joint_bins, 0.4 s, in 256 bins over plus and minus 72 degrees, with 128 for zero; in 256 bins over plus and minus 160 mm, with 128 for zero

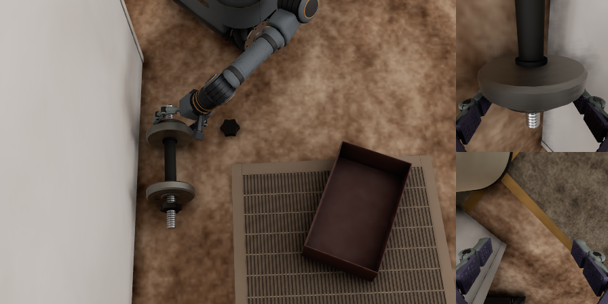R joints 52 0 55 0 -107 0, 640 -217 229, 0 0 -100, 0 -100 0, 106. L joints 4 18 86 49 -63 39, 551 226 75, 47 -44 -76, 56 -52 64, 106. Torso joints 33. Camera 918 920 1508, -26 -33 -91, -69 72 -6

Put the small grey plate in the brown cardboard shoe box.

128 128 128 128 128 128 255 130 125 122 126 130 125 255 128
